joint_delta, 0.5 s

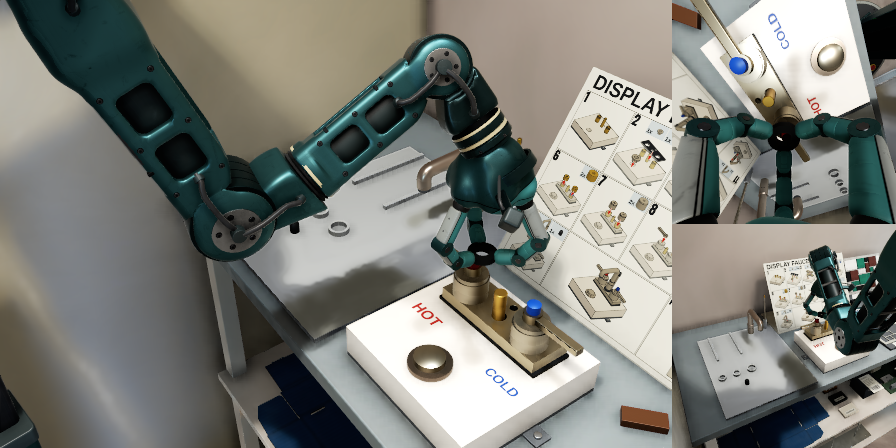R joints 21 15 107 -29 -94 -142, 439 -195 132, -2 0 -100, -36 93 1, 29, tips 0 -23 135, 20 11 136, -20 11 135. Torso joints 802. Base. Camera -131 -602 693, 52 61 -59, 74 -67 -4

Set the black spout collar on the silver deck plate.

R549499438522580492485t500505497i491495495m508496495 B500500500
